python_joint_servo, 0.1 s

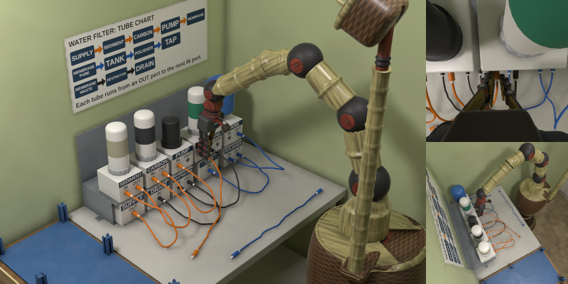R joints 4 19 26 81 -1 43 5, 704 -43 149, 17 -2 -98, -14 -99 0, 12. Torso joints 225. Camera -545 1661 1418, 50 -70 -50, -81 -58 0
arm.servo_j([0.061, 0.325, 0.461, 1.413, -0.014, 0.759, 0.088])
arm.gripper.move(0.012)
torso.move(0.225)

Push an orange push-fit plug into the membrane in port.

arm.servo_j([0.061, 0.322, 0.462, 1.418, -0.013, 0.766, 0.088])
arm.gripper.move(0.027)
